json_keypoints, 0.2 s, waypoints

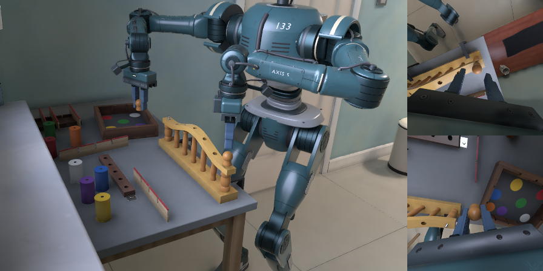R 377 -301 138, 1 -1 -100, 3 -100 1, 25. L 455 121 173, -2 -1 -100, 83 55 -2, 44. Base. Camera 1214 629 586, -72 -56 -41, -63 77 5
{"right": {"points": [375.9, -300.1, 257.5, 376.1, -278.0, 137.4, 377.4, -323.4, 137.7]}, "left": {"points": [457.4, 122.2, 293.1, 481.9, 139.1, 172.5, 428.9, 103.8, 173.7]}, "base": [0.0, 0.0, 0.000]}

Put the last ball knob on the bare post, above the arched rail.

{"right": {"points": [348.1, -260.7, 266.5, 346.3, -250.9, 146.5, 349.8, -270.6, 146.5]}, "left": {"points": [456.7, 122.6, 292.7, 481.0, 139.6, 172.2, 428.1, 104.3, 173.3]}, "base": [-0.2, 0.0, 0.000]}
